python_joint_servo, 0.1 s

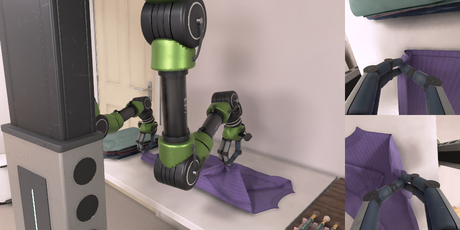R joints -4 -2 120 -13 -92 -161, 450 -216 155, -18 3 -98, -93 33 18, 0, tips 0 -4 140, 12 5 143, -12 7 144. L joints 8 11 89 12 -78 155, 538 276 60, -26 4 -96, 92 -28 -26, 0, tips 0 4 140, 12 -8 144, -12 -7 144. Torso joints 671. Base. Camera -492 -629 590, 79 56 -25, 58 -81 1
right.servo_j([-0.066, -0.033, 2.102, -0.224, -1.597, -2.809])
right.gripper.move(0.000)
right.move_thumb(0.000, -0.004, 0.140)
right.move_index(0.012, 0.005, 0.143)
right.move_middle(-0.012, 0.007, 0.144)
left.servo_j([0.146, 0.196, 1.549, 0.211, -1.362, 2.711])
left.gripper.move(0.000)
left.move_thumb(0.000, 0.004, 0.140)
left.move_index(0.012, -0.008, 0.144)
left.move_middle(-0.012, -0.007, 0.144)
torso.move(0.671)
base.move(0.000, 0.000, 0.000)

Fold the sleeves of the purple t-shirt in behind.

right.servo_j([-0.038, 0.111, 1.946, -0.206, -1.619, -2.835])
right.move_thumb(0.000, 0.012, 0.132)
right.move_index(0.012, -0.009, 0.136)
right.move_middle(-0.012, -0.008, 0.137)
left.servo_j([0.132, 0.270, 1.453, 0.191, -1.395, 2.730])
left.move_thumb(0.000, -0.012, 0.131)
left.move_index(0.012, 0.007, 0.137)
left.move_middle(-0.012, 0.008, 0.137)
